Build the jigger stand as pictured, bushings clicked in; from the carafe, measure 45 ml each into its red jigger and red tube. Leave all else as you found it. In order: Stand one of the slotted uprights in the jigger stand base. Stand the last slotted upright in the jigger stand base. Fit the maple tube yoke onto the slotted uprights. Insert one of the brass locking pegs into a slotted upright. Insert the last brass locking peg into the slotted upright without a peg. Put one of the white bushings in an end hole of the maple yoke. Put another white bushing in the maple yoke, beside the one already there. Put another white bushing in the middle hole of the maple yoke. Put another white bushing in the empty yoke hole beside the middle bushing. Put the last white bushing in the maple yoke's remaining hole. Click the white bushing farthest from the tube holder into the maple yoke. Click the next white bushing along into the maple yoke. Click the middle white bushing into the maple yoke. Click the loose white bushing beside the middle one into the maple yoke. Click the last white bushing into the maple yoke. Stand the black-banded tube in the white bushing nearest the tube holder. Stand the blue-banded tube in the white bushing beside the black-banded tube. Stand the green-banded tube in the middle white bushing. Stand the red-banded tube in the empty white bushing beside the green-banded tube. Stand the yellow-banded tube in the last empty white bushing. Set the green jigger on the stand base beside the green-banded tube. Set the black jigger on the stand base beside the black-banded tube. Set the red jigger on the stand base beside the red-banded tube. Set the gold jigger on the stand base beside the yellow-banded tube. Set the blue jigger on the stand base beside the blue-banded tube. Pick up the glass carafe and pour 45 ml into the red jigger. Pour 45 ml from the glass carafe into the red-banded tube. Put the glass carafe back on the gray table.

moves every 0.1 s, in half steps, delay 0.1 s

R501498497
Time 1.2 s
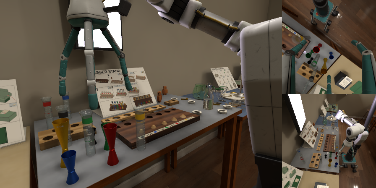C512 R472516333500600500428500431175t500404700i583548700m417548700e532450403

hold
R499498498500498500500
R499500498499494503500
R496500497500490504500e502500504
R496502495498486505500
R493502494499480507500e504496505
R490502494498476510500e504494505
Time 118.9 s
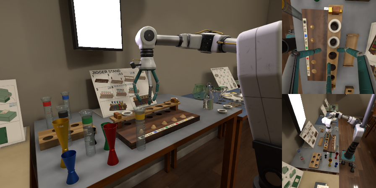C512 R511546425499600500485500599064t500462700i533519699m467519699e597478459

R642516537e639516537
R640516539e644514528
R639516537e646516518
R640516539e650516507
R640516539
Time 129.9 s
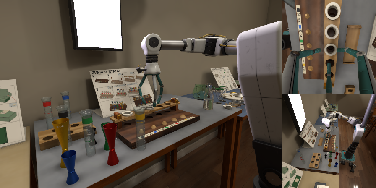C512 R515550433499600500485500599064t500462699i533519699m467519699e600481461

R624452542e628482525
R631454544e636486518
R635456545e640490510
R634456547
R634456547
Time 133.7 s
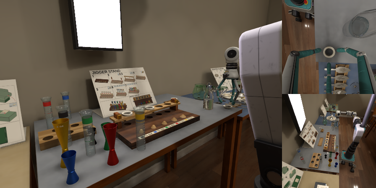C512 R633568476500600500485500599064t500462699i533519699m467519699e707497426

R497522497
hold
hold
hold
hold
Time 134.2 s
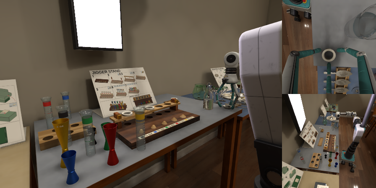C512 R633572476500600500485500599064t500462699i533519699m467519699e707497426

hold
Rt500505500i496497500m505497500
Rt500511500i491494500m509495500
Rt500511500i490494500m510494500
Rt500502500i497498500m503498500
Rt500508498i489494497m512493497
Rt500516495i479488493m521488493
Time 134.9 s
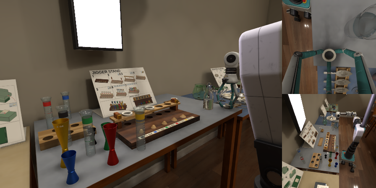C512 R633572476500600500485500599045t500471699i525514699m475514699e707497426

Rt500521494i474486491m526485491
Rt500519495
R499492496i475485491
R499482496
R500464497
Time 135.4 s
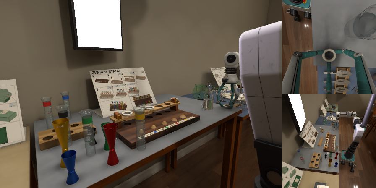C512 R633571476500600500485500599043t500473698i524514699m476514699e707497426

R500444497
R499422498
R499404498
R497394497
R496392495
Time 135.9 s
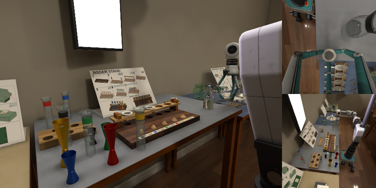C512 R633555476500600500485500599043t500473698i524514699m476514699e706496427

R485400489
R468414477
R439436462
R414458447
R391478433
